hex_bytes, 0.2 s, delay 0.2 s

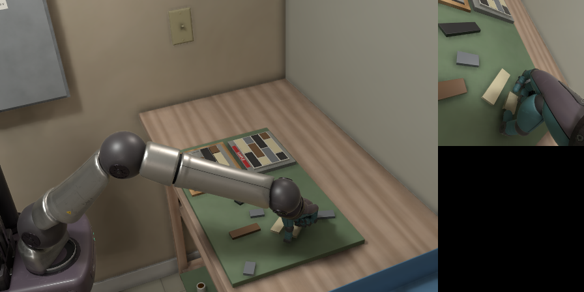R 125 949 1004, 1 100 -1, 45 0 89, 25, tips 16 19 106, 17 74 107, 7 44 74, -10 40 66, -21 39 60. Base. Camera 969, -4 56 83, 100 7 0

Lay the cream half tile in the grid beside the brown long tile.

800800800800800800C8A8007DB7FC800800800800800800800800800800800800800800800
